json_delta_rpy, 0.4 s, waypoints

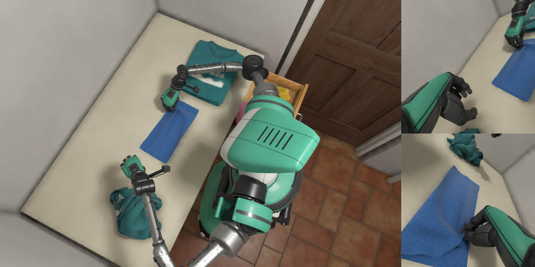R 498 -247 823, -1 1 -100, 37 93 1, 0, tips 12 45 124, 21 50 125, 6 54 128, -13 47 122, -28 49 110. L 510 128 990, 13 -9 -99, -76 63 -16, 32, tips 15 -23 124, 21 -70 126, 4 -70 125, -13 -71 121, -28 -73 109. Base. Camera 188 344 2187, 9 -34 -93, -95 -30 2

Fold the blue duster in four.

{"right": {"rotation": {"roll": 0.0, "pitch": 0.3, "yaw": 0.4}, "thumb": {"thumb_x": 8.5, "thumb_y": 37.1, "thumb_z": -21.3}, "index": {"index_x": -2.0, "index_y": -19.6, "index_z": -9.9}, "middle": {"middle_x": -0.4, "middle_y": -16.1, "middle_z": -8.5}, "little": {"little_x": 0.5, "little_y": 0.5, "little_z": 0.0}}, "left": {"position": {"x": 0.0, "y": 0.0, "z": -0.8}, "thumb": {"thumb_x": 0.0, "thumb_y": -0.5, "thumb_z": -0.1}, "index": {"index_x": 0.1, "index_y": -0.6, "index_z": 0.1}, "middle": {"middle_x": 0.0, "middle_y": 0.1, "middle_z": 0.0}, "little": {"little_x": 0.1, "little_y": -0.1, "little_z": 0.0}}, "base": {"forward": 0.0, "left": -0.2, "turn_left": 0.1}}
